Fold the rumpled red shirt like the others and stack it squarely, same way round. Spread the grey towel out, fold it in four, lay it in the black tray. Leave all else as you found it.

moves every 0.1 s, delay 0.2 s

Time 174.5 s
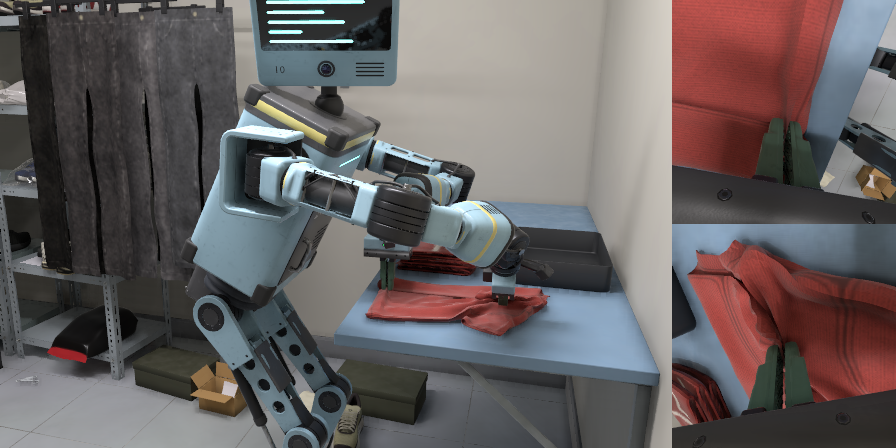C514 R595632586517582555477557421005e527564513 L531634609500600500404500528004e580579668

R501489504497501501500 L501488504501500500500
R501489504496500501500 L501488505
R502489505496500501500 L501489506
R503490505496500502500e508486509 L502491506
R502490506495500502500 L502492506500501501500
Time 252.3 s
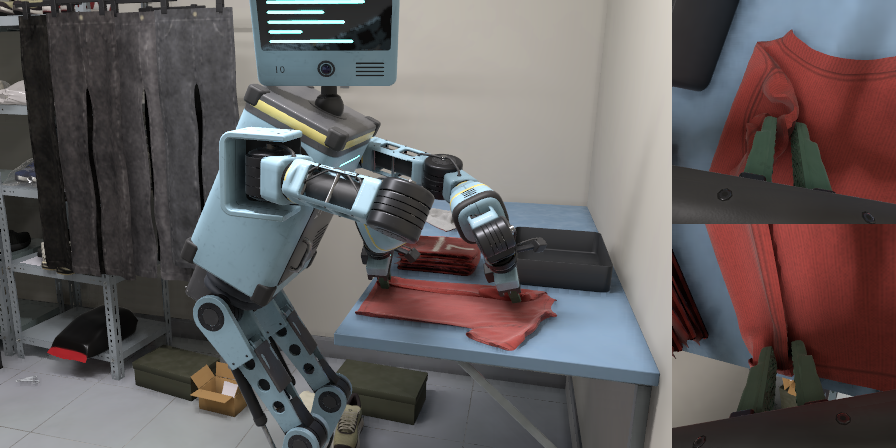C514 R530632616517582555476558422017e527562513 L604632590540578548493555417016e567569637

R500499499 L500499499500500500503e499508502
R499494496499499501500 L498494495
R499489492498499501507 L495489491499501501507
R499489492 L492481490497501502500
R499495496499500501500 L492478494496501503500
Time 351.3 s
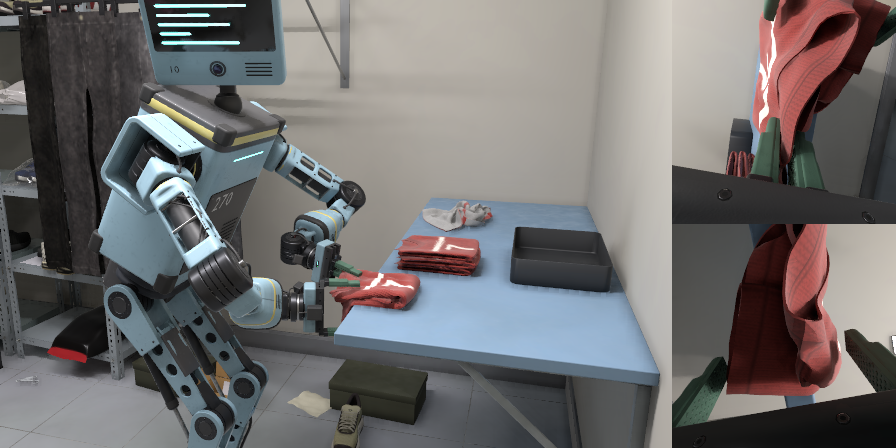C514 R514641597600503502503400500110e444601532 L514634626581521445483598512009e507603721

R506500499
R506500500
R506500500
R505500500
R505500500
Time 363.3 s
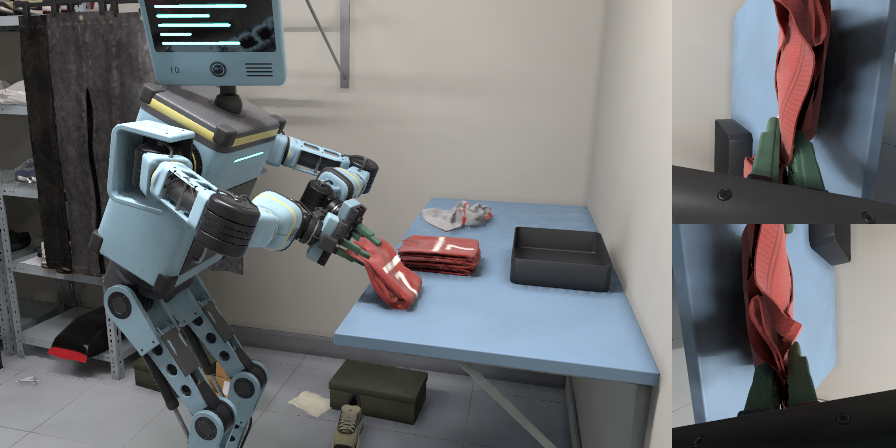C514 R519609596585552502552415501009e451568522 L527610623571552452457586529009e519580721

R517476495500500507500e505472502 L517476495504500506500
R517476495500500507500 L517476495503500506500
R518476496500500506500 L518476496503500505500
R518475496499500506500 L518476497504500505500e503478496
R518476496499500506500 L518476497504500505500e503477497
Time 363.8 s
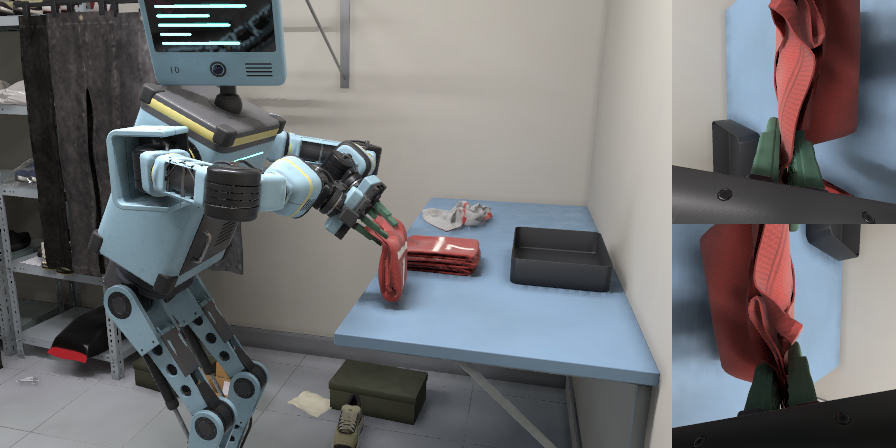C514 R529596593578563502563422501009e453554523 L537597620564563456448578535009e521568719

R518476496500501505500 L518475497503500504500e502479495
R518477497500501505500 L517477497502500504500e502483496
R518475498500500504500 L517476498502500504500
R518475501500500504500 L518475502503500504500
R520473504499500504500 L520472505503500503500
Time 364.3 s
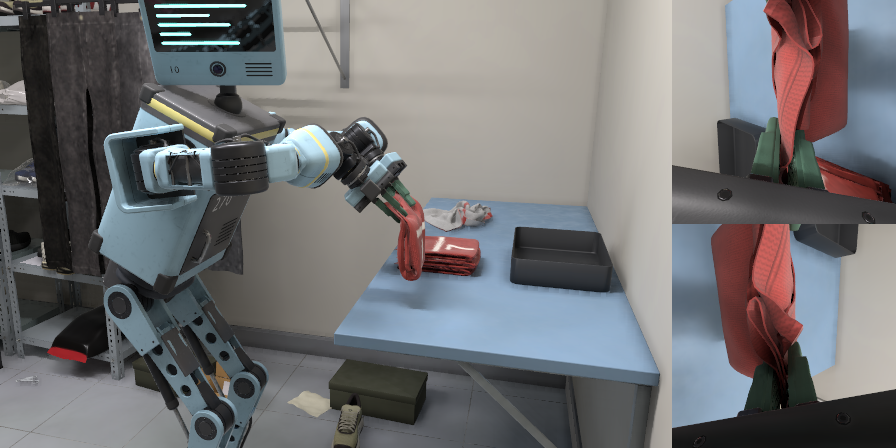C514 R539582592571570502570429501009e457545527 L547584619558570459442571540009e523558717

R521475508499500504500 L520474509502500503500
R520478511500500503500 L520478512501500502500
R518485513500501502500 L519485514501500501500
R517490515 L517491516
R517495519 L517495520
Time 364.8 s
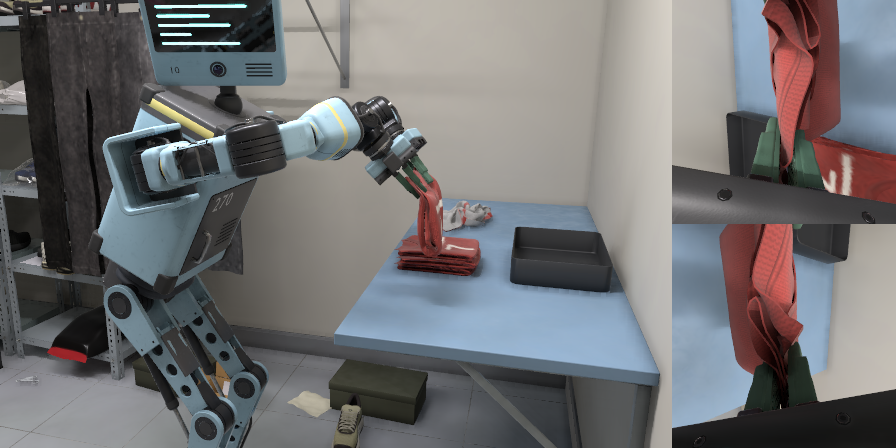C514 R549570597567574502574433502009e464538536 L557571624555574462439567542009e522551719

R517497523e514494523 L517497524
R516498527 L517498528
R515498529 L516498529
R512500525 L512500525
R508499518 L508500519
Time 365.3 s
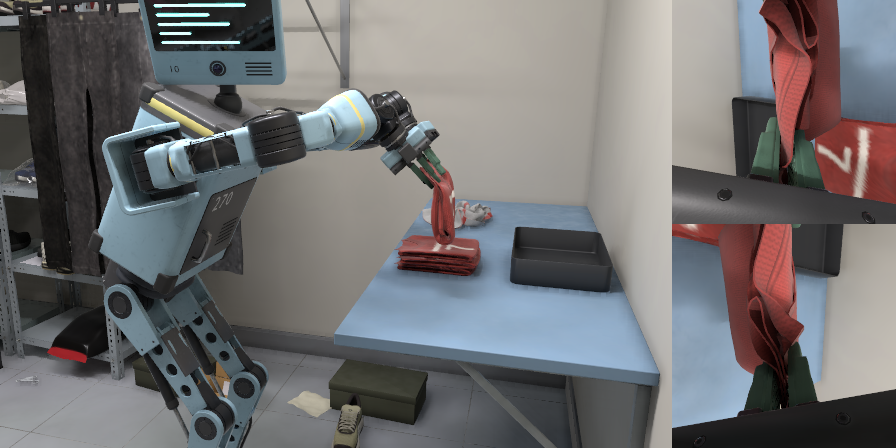C514 R558568610567574502574433501009e473536550 L567569637555574462439567542009e520551730

R503499509 L504500510
R501500503
L500500500501500501500
hold
hold
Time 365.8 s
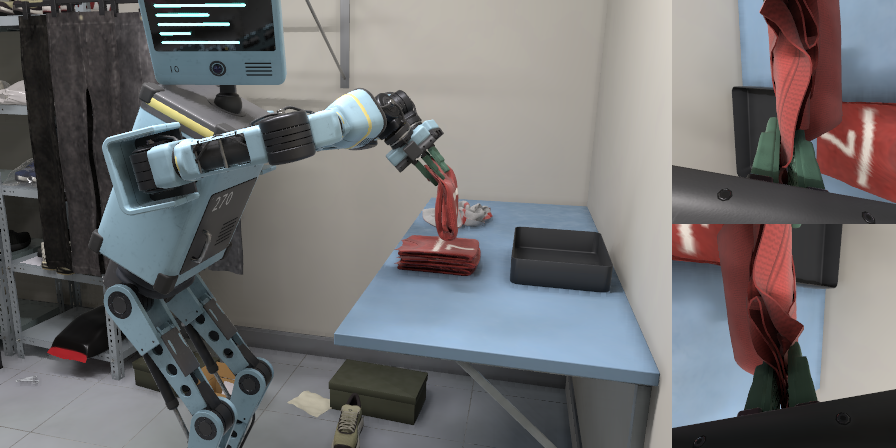C514 R561568615567574502574433501009e476536555 L569569642555575462439567542009e519552733

hold
hold
B501503500
B503509500
B505516500
B507522500
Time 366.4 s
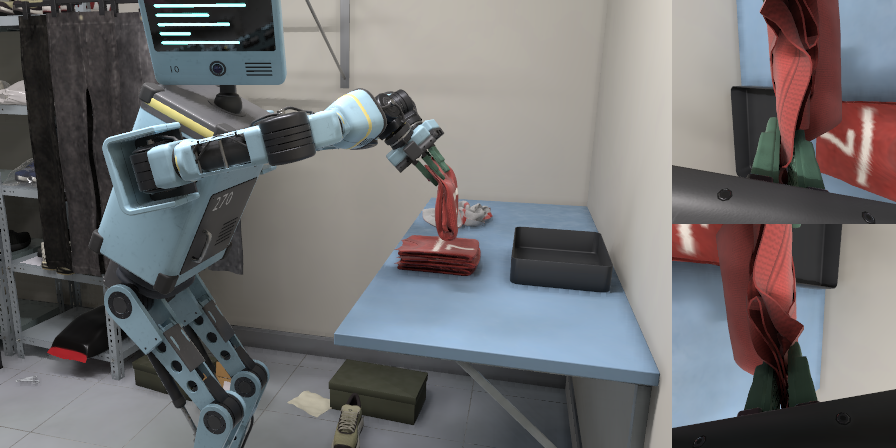C514 R561568616567574502574433501009e476536556 L569569643555575462439566543009e520552735

B509527500
B510531501
R500500500 B511533501
B511534500
L500500500 B511534500
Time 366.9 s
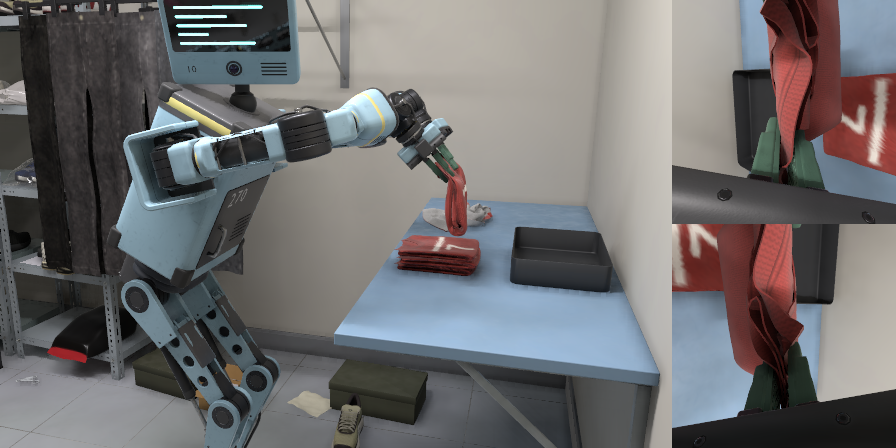C514 R571568629567574502574433501009e486536569 L579569656555575462438566542009e529552748

B511532500
B510529500
B509526500
B507521501
B505515501
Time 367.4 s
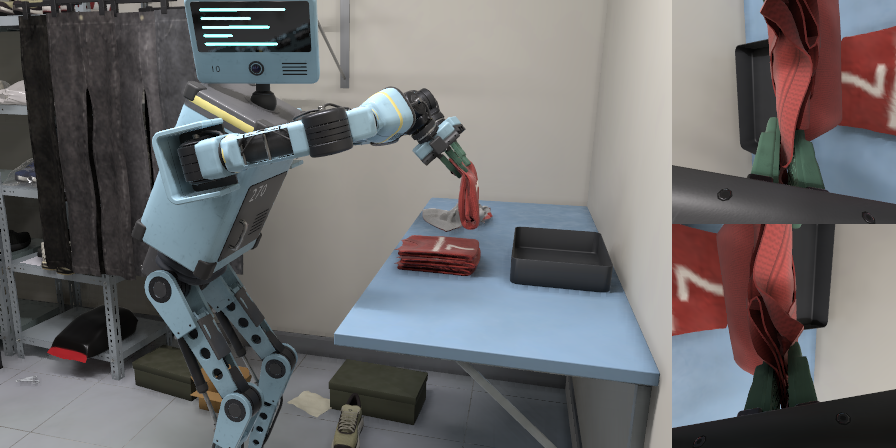C514 R582568644567574502574433501009e496536584 L590569671555575462438566542009e540552762

B502508500
hold
hold
hold
hold
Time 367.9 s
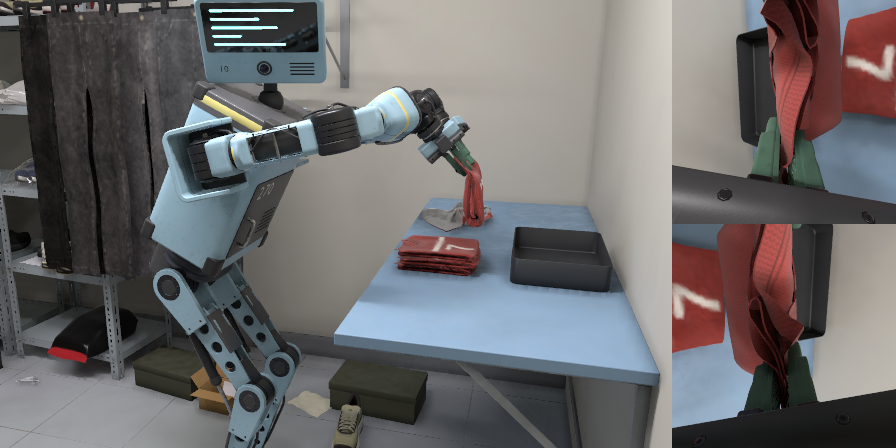C514 R584568647567574502574433501009e499536587 L592569675555575462438566542009e542552766

hold
hold
hold
hold
hold
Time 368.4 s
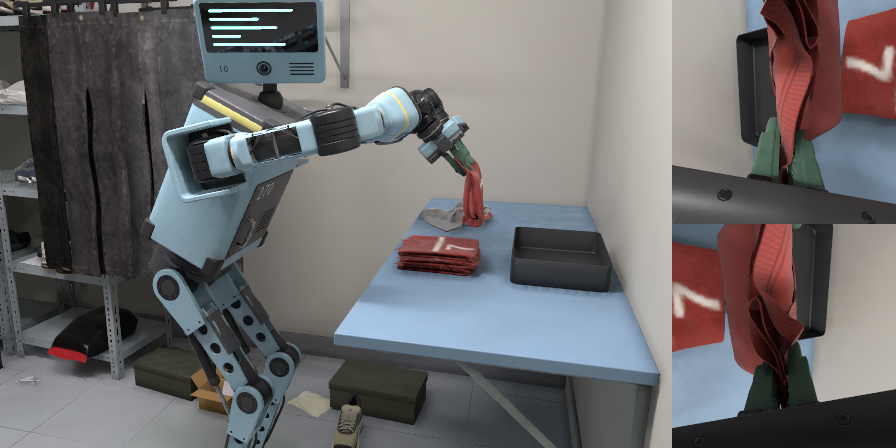C514 R584568647567574502574433501009e499536587 L592569675555575462438566542009e542552766

hold
hold
hold
hold
L500500500
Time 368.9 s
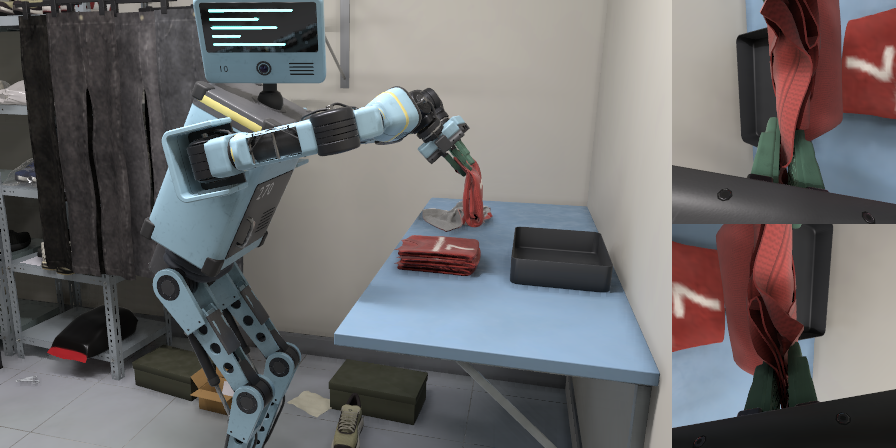C514 R584568647567574502574433501009e499536587 L592569675555575462438566542009e542552766

hold
hold
hold
hold
hold
hold
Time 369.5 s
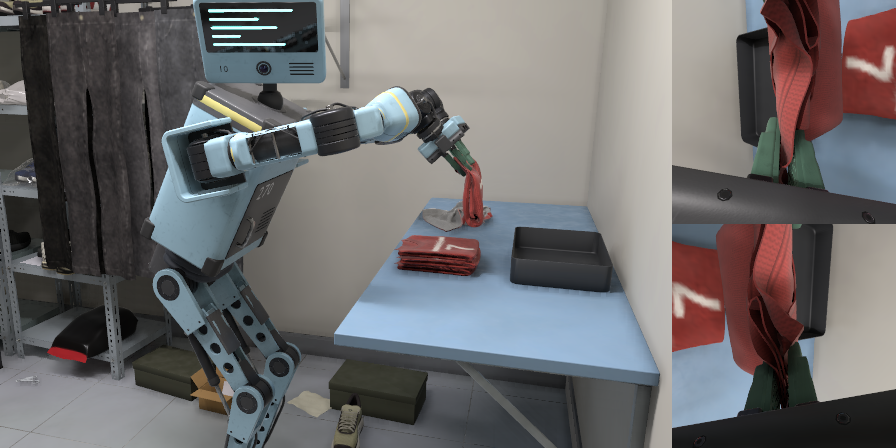C514 R584568647567574502574433502009e499536587 L592569675555575462438566542009e542552766

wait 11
R502504500 L502504500
R503509500500500499500 L503508501499500499500
R505514500500500498500 L505514501499500498500
R505517500500500497500 L506517501499500497500
R504519500500500497500 L505519500498500497500
R503519500500500498500 L503518501498500497500
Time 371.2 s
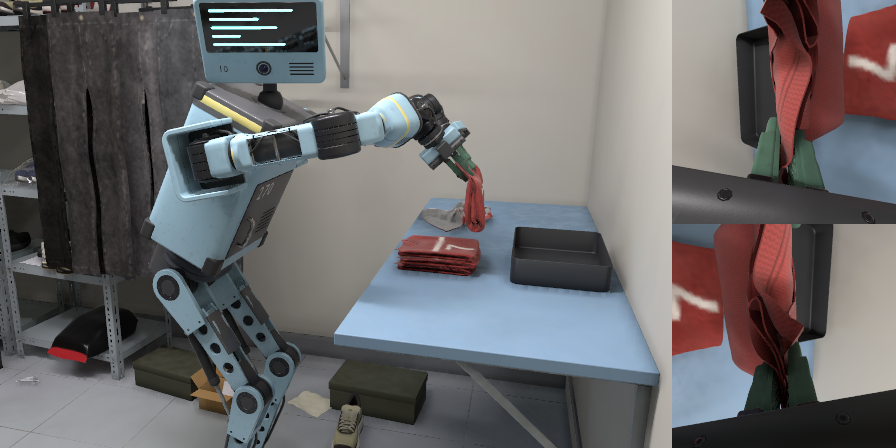C514 R586572647569573502573431501009e499538587 L594574675556573461440568542009e542554767

R502518500500500497500 L501519501498500497500
R500519500499500497500 L501519500498500497500
R500520500500500497500 L501519500498500498500
R500519500500500497500 L500519500499500498500
R499515500500500497500e499505497 L500516500499500498500
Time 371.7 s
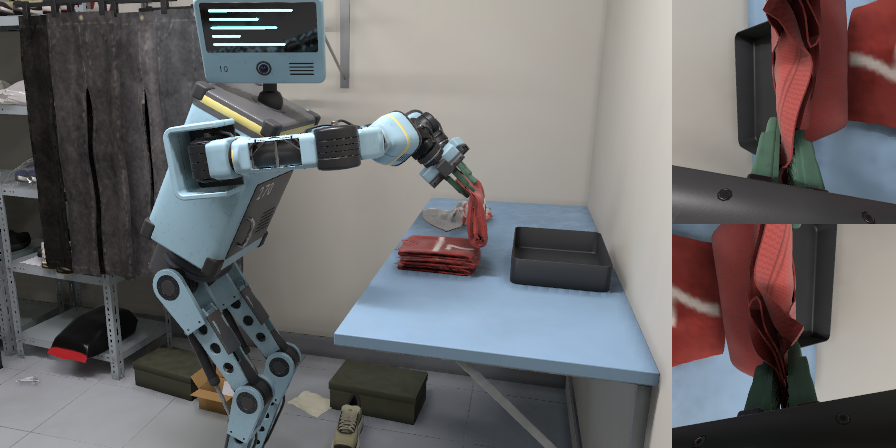C514 R587584647573568502568427501009e500546586 L595585675560568458444573539009e540562770

R499510501500500498500e499503498 L499510500499500498500
R500505500e499503498 L499505500
hold
R500500500
hold
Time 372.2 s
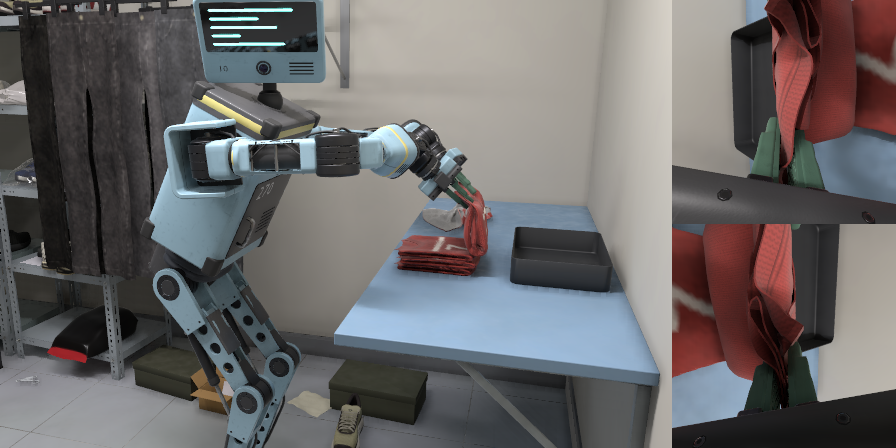C514 R587589647575566502566425501009e500548585 L595590675562566457446575538009e539566771

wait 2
R497500501 L497500501
R493500502 L494500503
R489500503500500499500 L490501504
R487500504 L487501504
R486502504 L487502504499500500500
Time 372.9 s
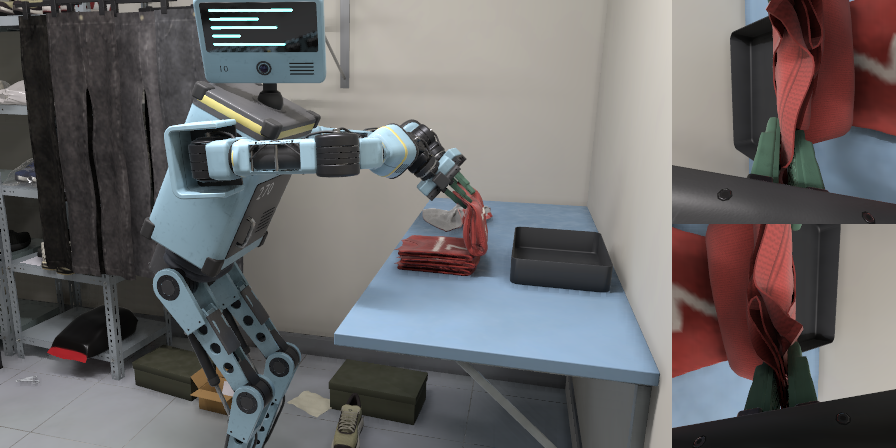C514 R585589648575566501566425501009e500548584 L593590675562566457446575538009e539566773

R487502504 L487502504
R487503504500499500500 L487503505
R487503504 L487504504
R487505504500500499500 L487505504500500499500e497500507
R488507504500500498500e499502497 L488507504499499498500e496501508
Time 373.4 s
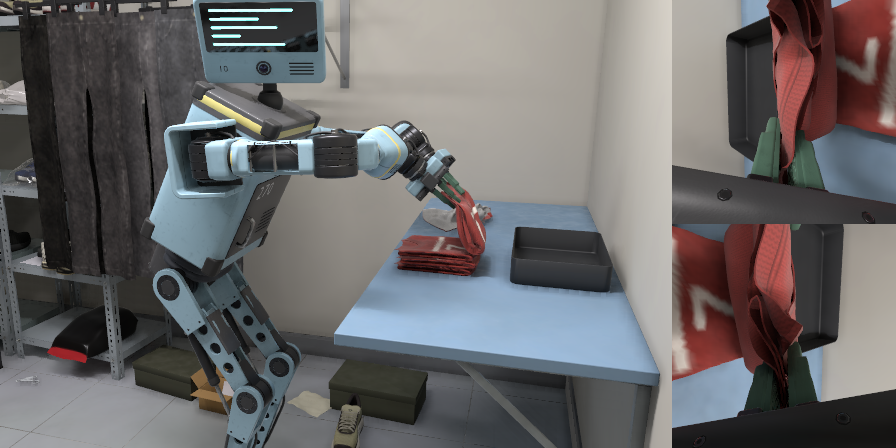C514 R577590650576565502565424502009e499549582 L586591678562565456446576537009e537567777

R488508503500500498500e499502498 L489508504499500498500
R488508503500500498500e499504498 L489508503499500498500
R489510503500500497500e499507497 L489509503498500498500
R490509503500500497500 L490508503498500497500
R490508504500500497500 L490509503498500497500
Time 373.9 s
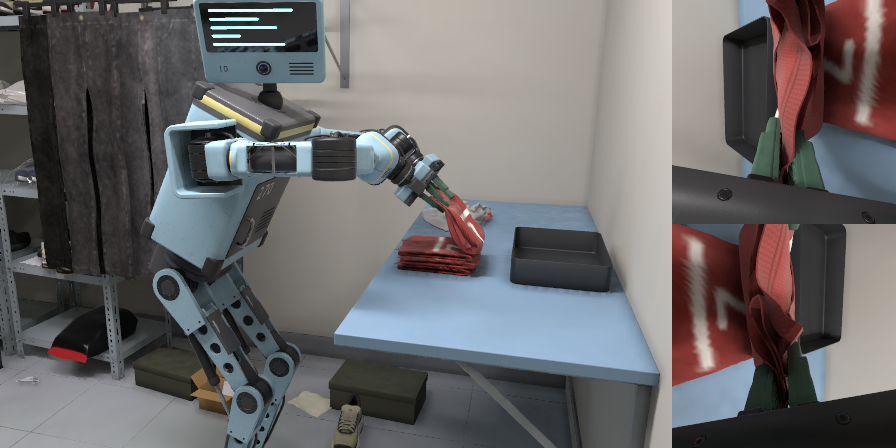C514 R571594652578562502562422502009e498551581 L579595680564562455449578535009e534569781

R490509504500500496500 L491509503498500497500
R491510503500500496500 L491510503498500497500
R491510502501500496500 L491510502498500496500
R491510503501500495500 L491511502497500496500
R492511503500500495500 L493511503497500496500
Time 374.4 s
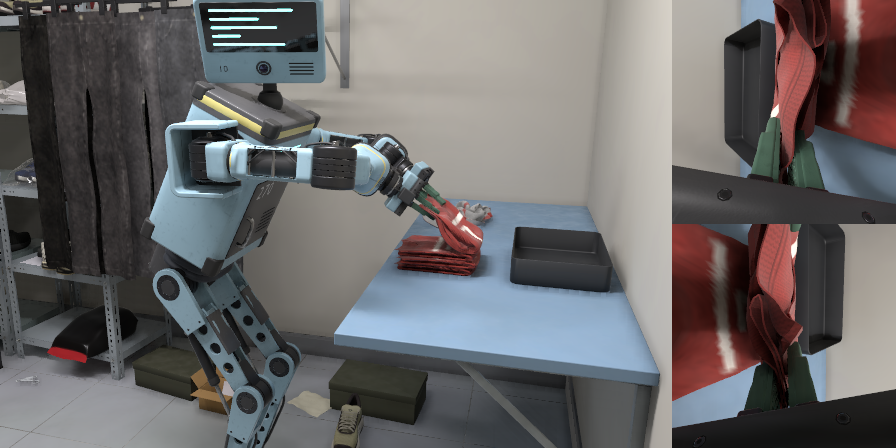C514 R566599654583556502556417502009e498556580 L574600681568557453453582532009e531574784

R494509502500500495500 L494509502497500496500
R496506502500500496500 L496506501498500497500
R498503500
L499501500
hold
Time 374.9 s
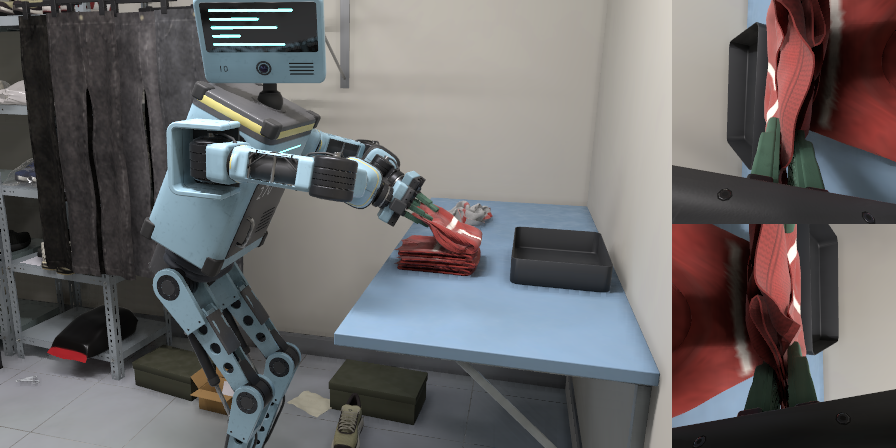C514 R562604655587550502549413501009e498561581 L571605682571550450459587528009e529578786

hold
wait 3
R499502500500500499500 L499501500499500499500
R498504500500500498500 L498503501499500498500
R496506500500500497500 L497506501498499497500
R495506501500500496500 L496507501498499496500
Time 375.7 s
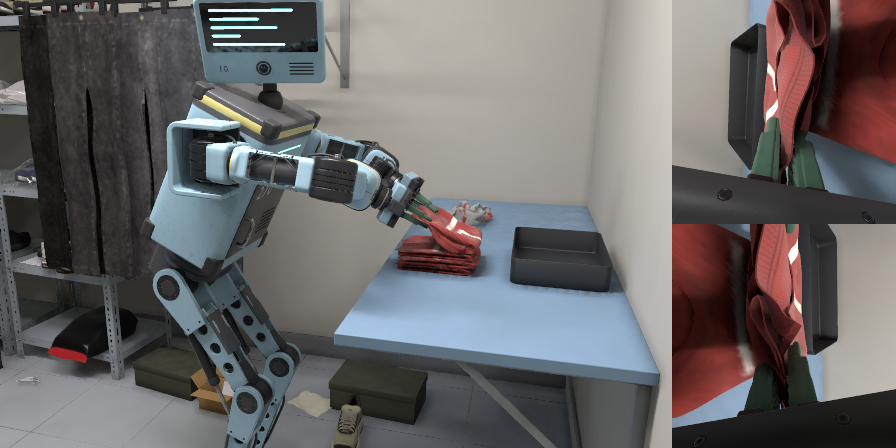C514 R562605655587548502548413501009e498562580 L570606682572549450460587528009e528579787

R495507501500500496500e500505501 L496508500498500496500
R496508500500500496500 L496508500497500496500
R496508500501500496500 L496508501497500496500
R495509500501500496500 L496508500498500496500
R496508500500500495500 L496507500498500496500
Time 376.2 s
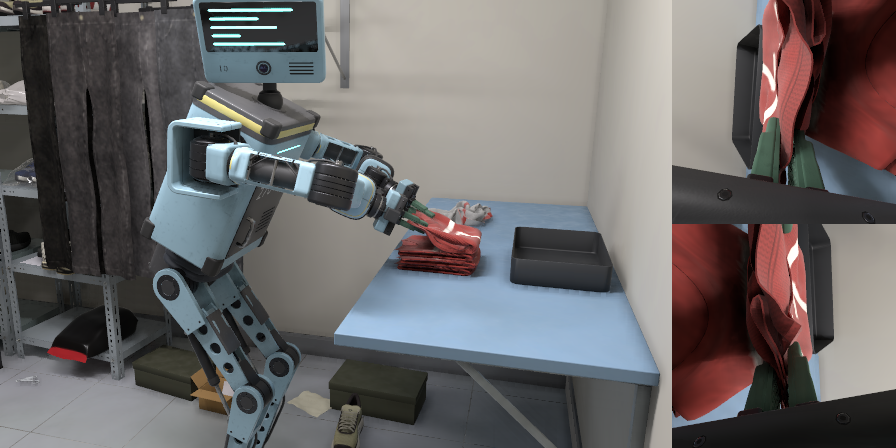C514 R559609655591542502542409501009e497566581 L568610683575541448466591523009e525584788

R496508500500500495500 L497507500497500496500
R497507501500500495500 L497508501497500496500
R497507501500500495500 L497508501497500496500
R497508500500500494500 L497508500497500495500
R496509500500500494500 L497508500497500495500
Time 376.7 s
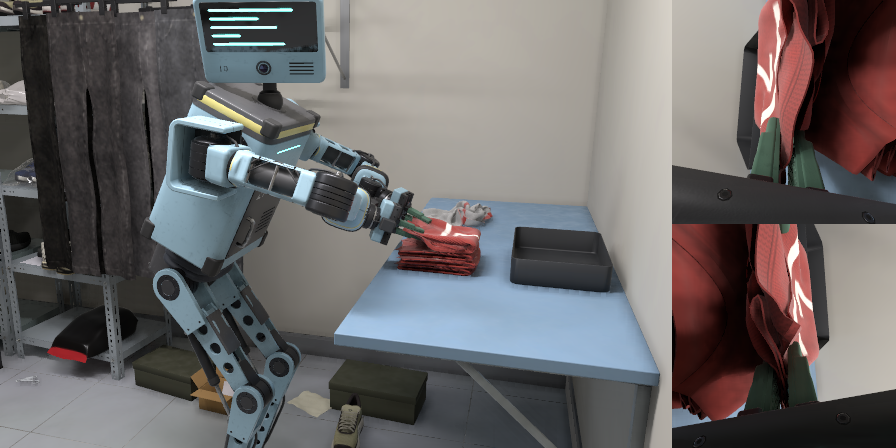C514 R558613655594534502534406501008e497572581 L566614683578533446473594519009e522589789

R497508500500500495500 L497508500496500495500
R497507500500500495500 L497508500496500495500
R498506500501500495500 L498507500498500496500
R498505500500500496500e500504502 L499505500499500498500
R499503500500500498500e501500502 L499503500499500499500
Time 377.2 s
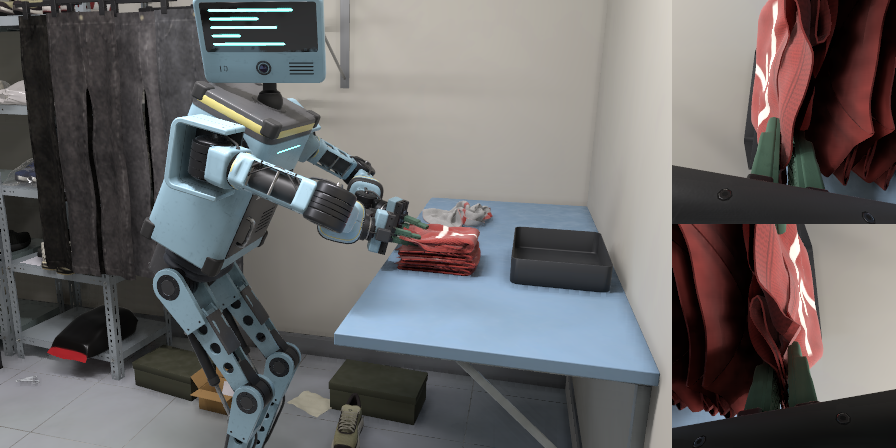C514 R556617655597524502524403500008e496577582 L564618683580523445481597513009e518594789

hold
hold
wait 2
R501498500 L501499500500500500509
R501497500500500500508 L501497499500500500515
R501496500 L501496499500500501506
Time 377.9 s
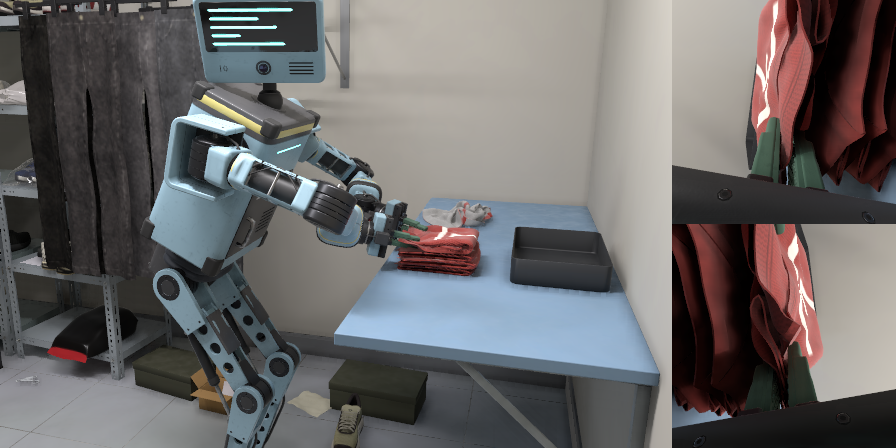C514 R556618655597523502522403500008e496577583 L564619683580522444482598512009e518594789

R501496500500500500511 L501498499
R502495500 L501496499
R502496500500500500508 L501496499501500500515
R501496500 L501496499
R501497500 L501496499
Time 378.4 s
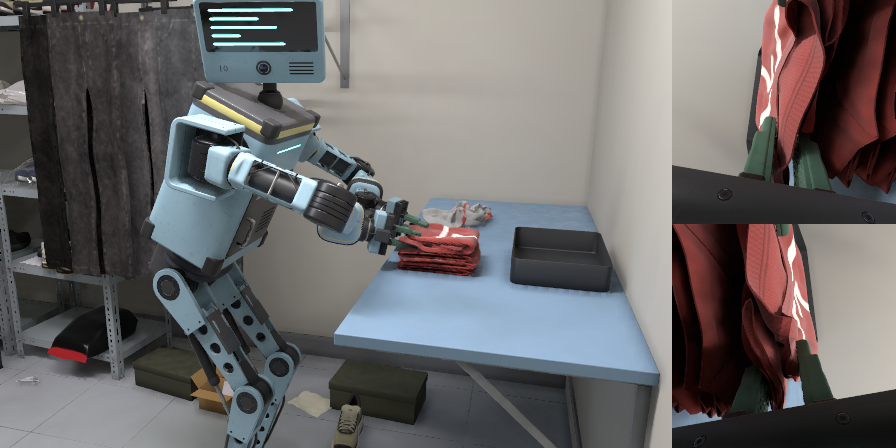C514 R556615655597522502522403500030e496576583 L564617682580523444481597513017e519593789

hold
hold
hold
hold
hold
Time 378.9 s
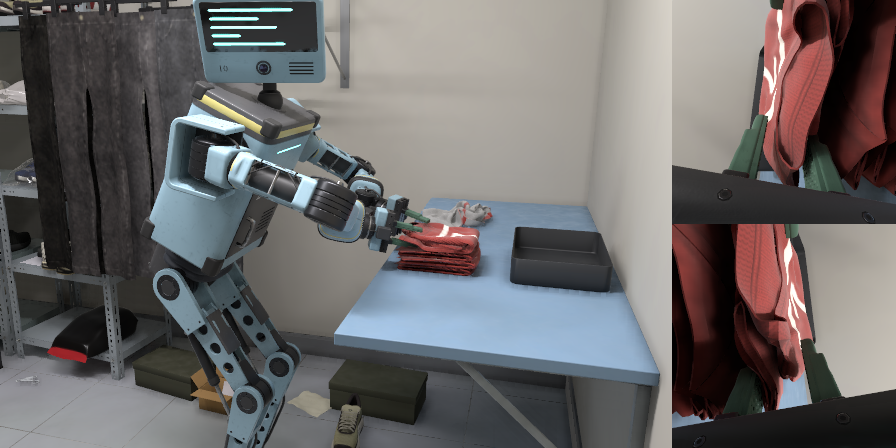C514 R557614655597523502523403500032e496576582 L565616682580523445481597513032e519593789

R498499496 L500499504
R496499492500500500503 L501499509499500500504
R493498487 L501498514e496490512
R491498484 L501498518500500500503
R491498483e492494485 L500498519
R490498484500500500504e492493486 L500499519
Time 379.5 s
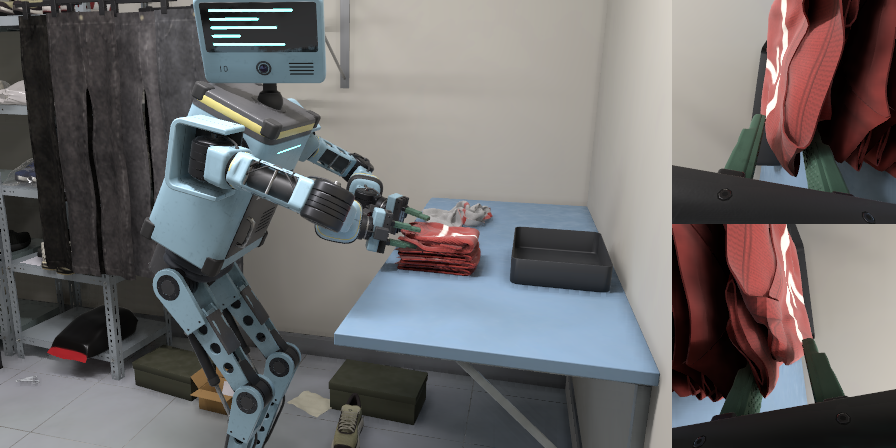C514 R554614650597523502523403500035e494575577 L565615688580522445481597512038e517589794

R489499484 L500499519
R489500484 L499499518
R491500487 L499499514
R494500491 L499500510500500500503
R497500496 L500500506
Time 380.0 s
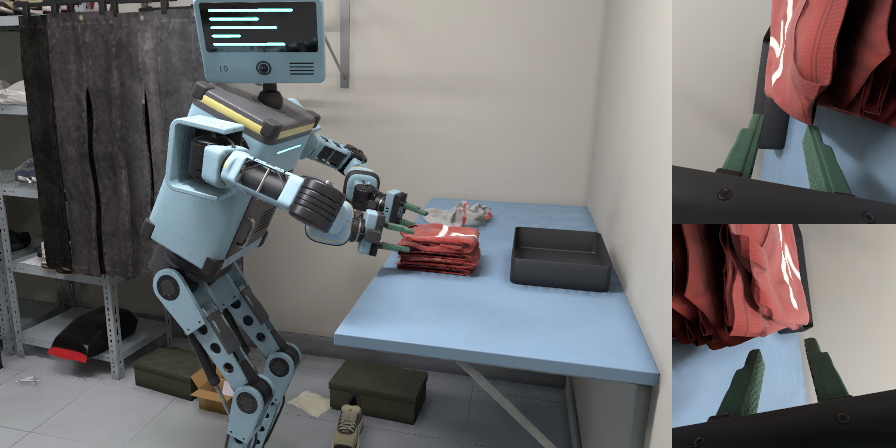C514 R549613642597523502523403500039e489573570 L565614697580522445481597512038e512584801

hold
hold
hold
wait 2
R497495497499501504510 L506496504502499503508
R495488493499502508528 L514491509505498506526
